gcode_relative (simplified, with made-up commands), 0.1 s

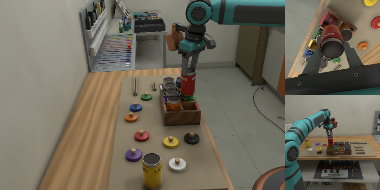R 619 42 1086, 13 -6 -99, 45 89 0, 50. Camera 497 961 1466, 29 -84 -47, -95 -30 -5

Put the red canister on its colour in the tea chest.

G91 G1 X-0.5 Y0.8 Z-1.2 A0.0 B0.0 C0.0 S40.4
